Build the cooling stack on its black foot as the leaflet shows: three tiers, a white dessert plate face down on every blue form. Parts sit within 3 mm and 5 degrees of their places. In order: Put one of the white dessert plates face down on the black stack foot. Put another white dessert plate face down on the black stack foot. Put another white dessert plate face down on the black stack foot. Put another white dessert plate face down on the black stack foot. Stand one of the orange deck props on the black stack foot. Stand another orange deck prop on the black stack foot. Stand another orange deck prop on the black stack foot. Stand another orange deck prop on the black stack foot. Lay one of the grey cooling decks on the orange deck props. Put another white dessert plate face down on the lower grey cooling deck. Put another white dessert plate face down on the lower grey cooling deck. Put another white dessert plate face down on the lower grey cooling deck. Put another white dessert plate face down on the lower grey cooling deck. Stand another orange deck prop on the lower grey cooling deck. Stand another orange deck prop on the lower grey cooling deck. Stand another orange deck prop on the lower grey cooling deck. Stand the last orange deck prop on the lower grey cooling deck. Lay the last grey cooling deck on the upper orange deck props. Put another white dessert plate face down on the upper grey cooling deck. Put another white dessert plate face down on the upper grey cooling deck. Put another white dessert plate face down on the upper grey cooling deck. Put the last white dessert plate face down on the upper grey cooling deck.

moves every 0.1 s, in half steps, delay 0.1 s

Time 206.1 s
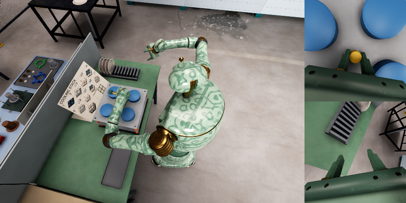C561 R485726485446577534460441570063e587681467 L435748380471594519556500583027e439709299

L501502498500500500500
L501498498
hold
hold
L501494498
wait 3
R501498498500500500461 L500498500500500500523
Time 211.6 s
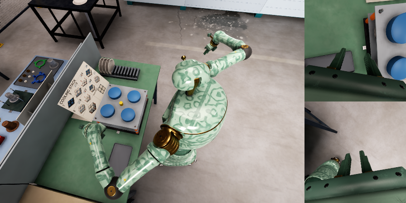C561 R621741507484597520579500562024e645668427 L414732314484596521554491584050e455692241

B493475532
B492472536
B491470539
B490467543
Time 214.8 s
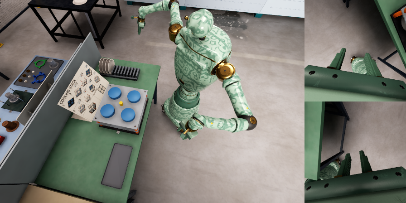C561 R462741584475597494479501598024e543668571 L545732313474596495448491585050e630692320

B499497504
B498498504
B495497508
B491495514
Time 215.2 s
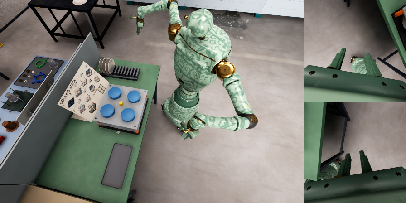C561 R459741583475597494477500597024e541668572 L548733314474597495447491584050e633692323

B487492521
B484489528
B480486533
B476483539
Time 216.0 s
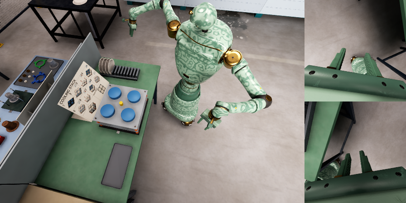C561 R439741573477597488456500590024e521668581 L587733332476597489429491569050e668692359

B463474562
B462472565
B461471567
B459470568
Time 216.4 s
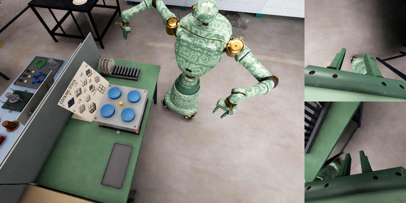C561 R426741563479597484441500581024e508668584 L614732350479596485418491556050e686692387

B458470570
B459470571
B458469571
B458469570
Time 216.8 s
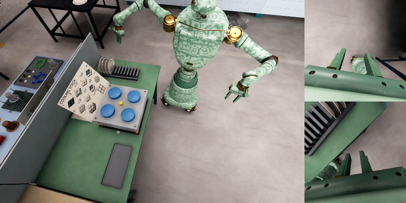C561 R411741545484597480423500564024e483668585 L645733384483596480407490535050e707692442

B459470569
B460471568
B462472565
B464473562
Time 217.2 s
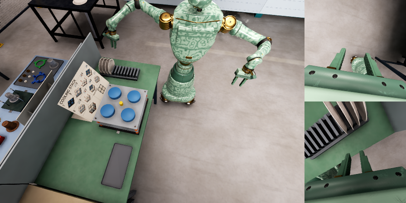C561 R402741527488597477411500546024e464668581 L664732418487596477401491514050e713692488

B466475558
B467477554
B470479550
B473481546
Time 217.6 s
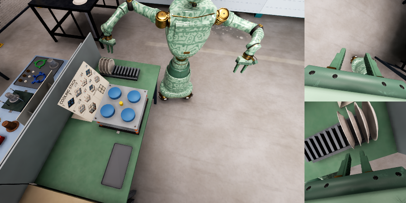C561 R398741511492597475405500531024e449668575 L674732448491596475400491498050e711692525

B476484540
B479486534
B483488528
B487491522
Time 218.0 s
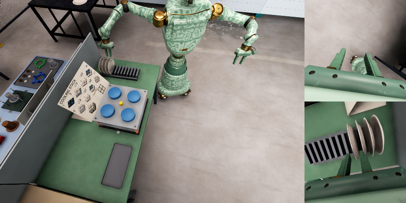C561 R396741501495597474402500520024e441668570 L678732468494596474401491487050e706692549

B490494516
B494496509
hold
hold
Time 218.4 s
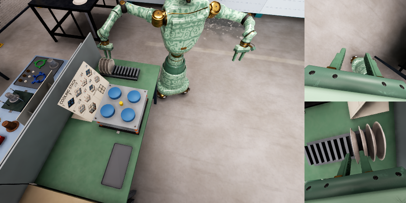C561 R396741498496597474401500517024e438668568 L678732474495596474402491484050e704692555

hold
hold
hold
hold
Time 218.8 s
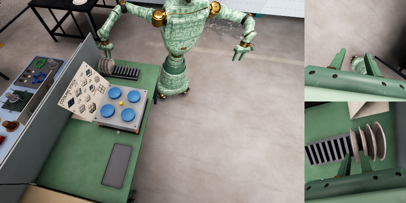C561 R396741498496597474401500517024e438668568 L678732474495596474402491484050e704692555

hold
R505510506
R509522512
R506528509
R503530502
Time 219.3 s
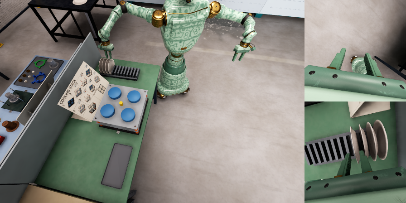C561 R397743499496597474401500517024e439668569 L678732474495597474402491484050e704692555

R502526497
R501520496
R500512497
hold
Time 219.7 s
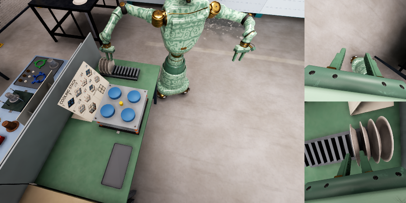C561 R397750498496597474401501517024e438671568 L678732474495597474402491484050e704692555

hold
hold
R499498502502502501476
hold
R500500500500500500500
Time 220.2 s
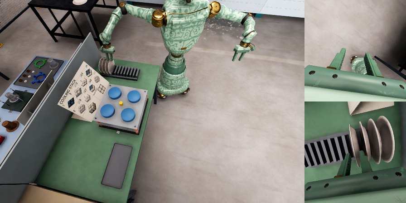C561 R397750498495597475402500518002e438670568 L678732474495597474402491484050e704692555

hold
R500492500
R500478500
R500454500
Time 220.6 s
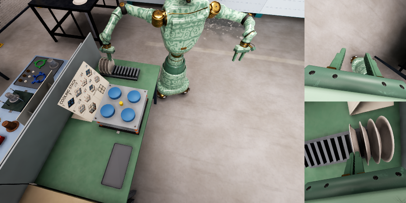C561 R397749498495597475402500518002e438669568 L678732474495597474402491484050e704692555

R502426501
R504414485499496504500e508470509
R509418459498490513500
R514432432496486522500
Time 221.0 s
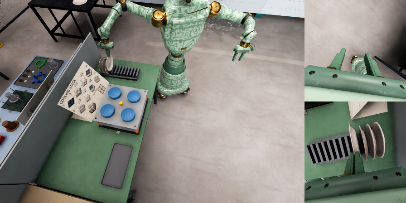C561 R398732496493596474401497516002e439663569 L678732474495596474402491484050e704692555

R517448412495484529500
R518462403494482531500e487492458
R521472400494480531500e483502449
R521478400494482531500e484506442
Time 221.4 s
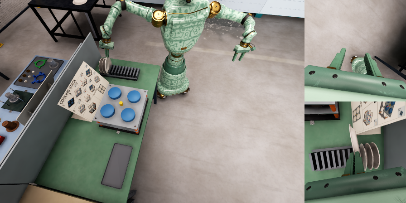C561 R401723479479593470402479505002e438660562 L678733474495597474402491484050e704692555

R520482397494482531500e484510438
R521486396493480532500e485516434
R523488397493480532500e488520430
R522492399494482531500e491526426
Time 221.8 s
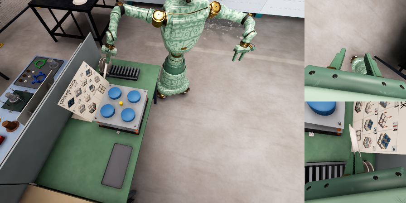C561 R406718453461583461412454491002e433663544 L678732474495597474402491484050e704692555

R520494397494482531500e495534421
R521496396493482532500
R524498395493482532500
R523500397493480532500
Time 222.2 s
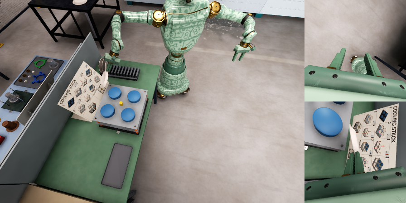C561 R411718430449571452427435481002e433671526 L678732474495597474402491484050e704692555

R523502397493480532500
R523504397493482532500
R525506398493482532500
R525510398493480532500
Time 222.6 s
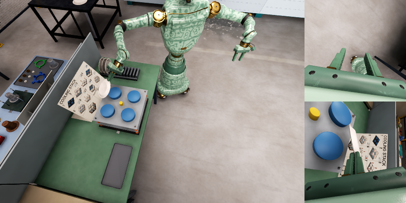C561 R416718407442556441447419475002e438681509 L678732474495597474402491484050e704692555

R525514398495480534500
R523520404494482531500
R522528411495484526500e552534432
R519532432495488519500
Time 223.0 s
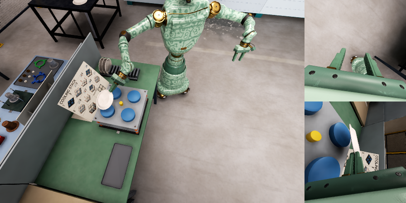C561 R421722388440542432468409473002e446689496 L678732474495597474402491484050e704692555

R512528461497494510500
R504522485499498504500
hold
hold
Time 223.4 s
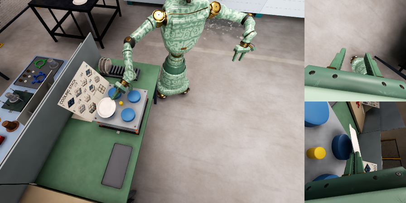C561 R424728377440535428478406473002e453693488 L678732474495597474402491484050e704692555

hold
hold
R497508500
R496518502
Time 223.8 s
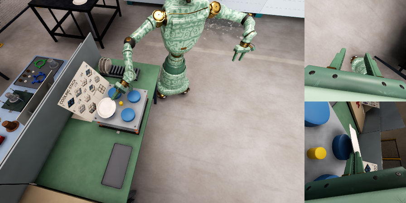C561 R423729377440535428478406473002e454694487 L678732474495597474402491484050e704692555

R496524502499500502500
R496522502
R499518502
R502516501
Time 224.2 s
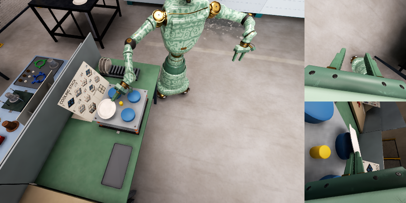C561 R423734377440534428479406473002e455696487 L678732474495597474402491484050e704692555

hold
hold
hold
R499500502500500500540
R499500502500500500540
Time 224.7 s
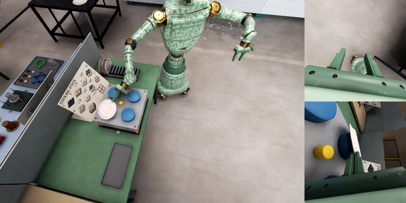C561 R423735377440534428479406473002e455696487 L678732474495597474402491484050e704692555

R500498500500500500540
R500498500500500500540
R500498500500500500540
R500500503500500500515
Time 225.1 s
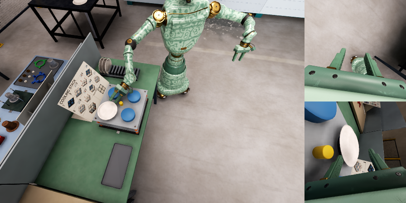C561 R423735377440534427479406473081e455696487 L678732474495597474402491484050e704692555

hold
hold
R504496505
R514490515
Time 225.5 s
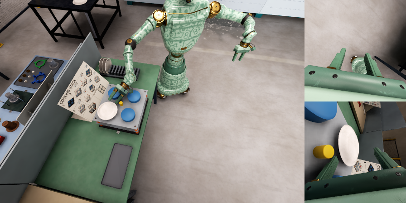C561 R423735378440534428479406473096e455696487 L678732474495597474402491484050e704692555

R510476533502502497500
R495456549506508489500
R483452565509514482500
R473464575510520477500
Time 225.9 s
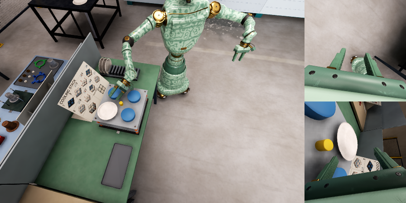C561 R424730384439537430475407472096e449693493 L678732474495597474402491484050e704692555

R468476581512522474500
R467484583513522472500
R469490584513522472500
R467494586511522473500
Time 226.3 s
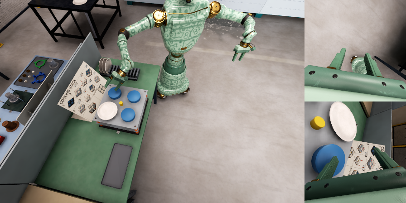C561 R418724401438554443454416470096e441684504 L678732474495597474402491484050e704692555

R467498586511524473500
R469500587513524472500
R469502587513522472500
R469504587513522472500
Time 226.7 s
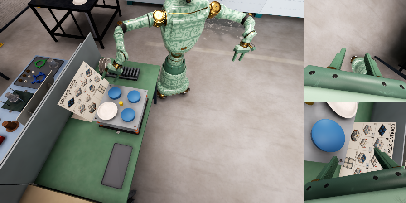C561 R410723423443572461431432474096e435675517 L678732474495597474402491484050e704692555

R471504588513522472500
R472506587512522471500e491480541
R472508587513524472500
R472510587513524472500
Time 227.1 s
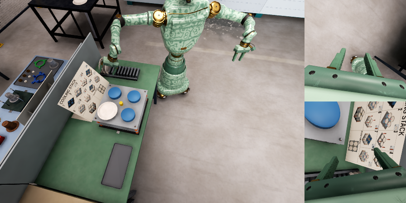C561 R404724442454586476415450482096e433670528 L678732474495597474402491484050e704692555

R472510587513522472500
R472510587512522471500
R472512587512522471500
R475514586513522472500e499492527
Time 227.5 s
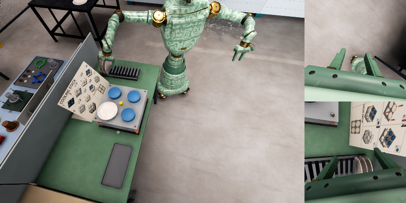C561 R398727461470595491405470494096e433665536 L678732474495596474402491484050e704692555

R476512585513522472500e500496523
R476514582512522474500e501496518
R476516582511522476500e499498512
R477518580511520476500e500500510
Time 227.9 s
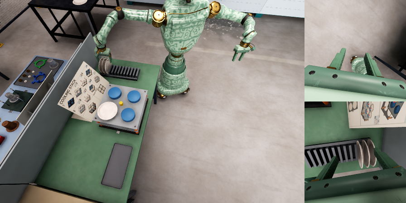C561 R393730477487599502401487507096e433664540 L678732474495597474402491484050e704692555

R478518569509514482500
R485516546504508491500
R491512526
hold
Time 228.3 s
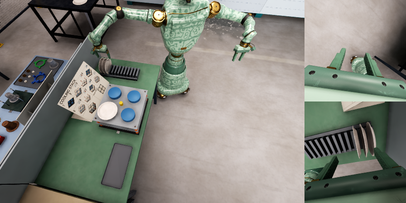C561 R389734491501600508402500517096e433664542 L678732474495596474402491484050e704692555

hold
hold
R502508501500500500460
R500518503500500500460
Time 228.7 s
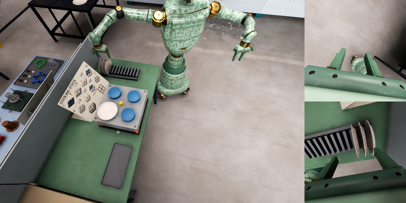C561 R388734493501600508402500518096e433665542 L678732474495597474402491484050e704692555

R499530504500500500460
R499540504501500498468
R500538503
R500532503
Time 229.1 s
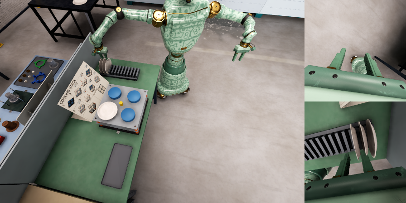C561 R388742493502600509402500518024e433667541 L678732474495597474402491484050e704692555

R500526503
R500522503
R500518503
R500516503
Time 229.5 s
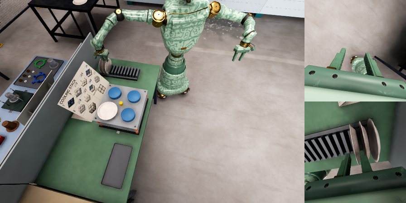C561 R388747494502600509402500518024e432668540 L678732474495597474402491484050e704692555

hold
hold
hold
R500500500500500500476
hold
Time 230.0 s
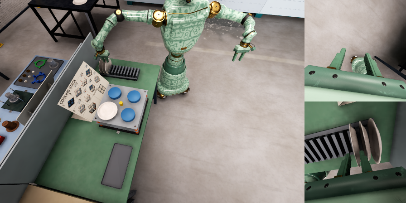C561 R388749494502600509402500518024e432669539 L678732474495597474402491484050e704692555

hold
hold
R499492502
R499478502
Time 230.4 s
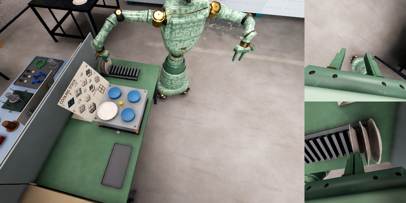C561 R388749494502600509402500518001e432668539 L678732474495597474402491484050e704692555

R500454500
R500428500499500502500
R507416490498498506500e505476526
R515418474497494518500
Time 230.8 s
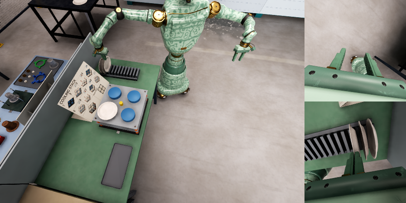C561 R388737494501600508402499518001e433664544 L678732474495597474402491484050e704692555

R524432455497490528500
R532450441496486532500
R537468435494486531500
R538476433494486531500
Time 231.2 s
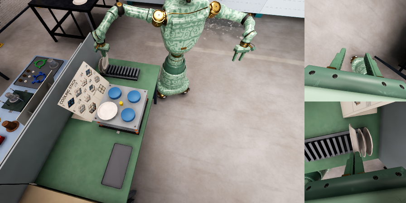C561 R394724483479598505403479509001e434658545 L678732474495597474402491484050e704692555

R539482432493486532500e499502479
R540488430493486532500e496512472
R542490429493486532500
R542494429495488534500
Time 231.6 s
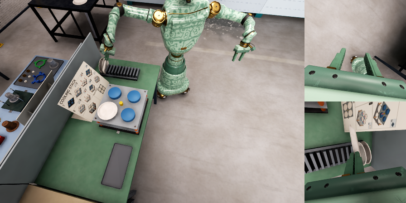C561 R403720467456590497410456501001e434660539 L678732474495597474402491484050e704692555

R542496429495488534500
R542498429493486532500
R540500430494486531500
R540502430495486534500
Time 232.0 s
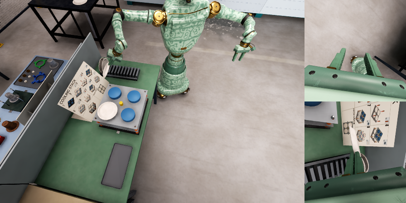C561 R412720451436576488424435495001e434666526 L678732474495597474402491484050e704692555

R542504429495486534500
R542506429493486532500
R542508431495486534500
R542510431495486534500
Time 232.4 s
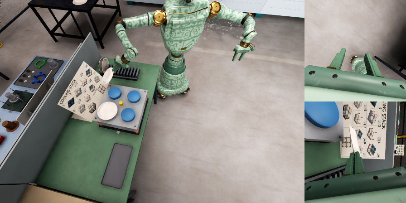C561 R420721437423560479441420491001e436676515 L678732474495597474402491484050e704692555

R542512431495486534500
R544516433495486534500
R542522434493486532500e542552444
R540532437494488531500
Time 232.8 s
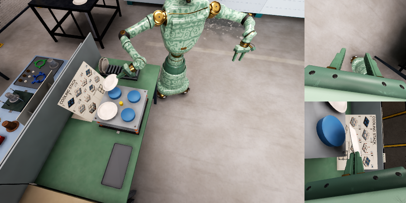C561 R431724420412535467467406490001e445694499 L678732474495597474402491484050e704692555

R532532451496490522500
R519532475499494512500
R507522490
R501510498500498503500
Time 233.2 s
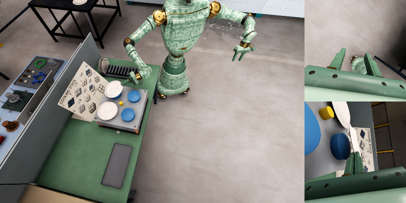C561 R437731411410522462480402491001e452701493 L678732474495597474402491484050e704692555

hold
hold
hold
R497510500
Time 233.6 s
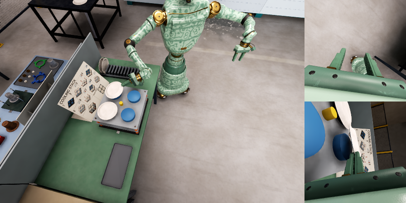C561 R437732411410521461482402491001e452701493 L678732474495597474402491484050e704692555

R494520498
R496524499
R497522500
R497520500
